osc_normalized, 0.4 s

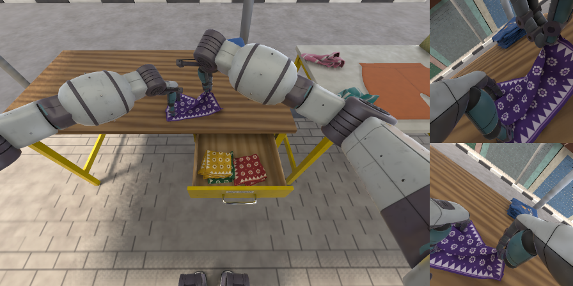R 816 38 925, -1 0 -100, 100 4 -1, 0, tips 22 56 150, 29 68 153, 5 69 153. L 821 199 822, 0 1 -100, -100 5 0, 84, tips 21 -6 154, 30 -110 155, 6 -110 154. Base. Head 0 56. Camera 197 0 1408, 56 0 -83, 0 -100 0

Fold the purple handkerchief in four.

[0.000, 0.000, 0.000, 0.000, 0.000, 0.000, 1.00, 0.000, 0.000, 0.000, 0.000, 0.000, 0.000, 0.000, 0.000, 0.000, 0.003, 0.002, -0.030, 0.000, 0.000, 0.000, -0.42, 0.000, 0.000, 0.000, 0.000, 0.000, 0.000, 0.000, 0.000, 0.000, 0.000, 0.000, 0.000, 0.000, 0.000]
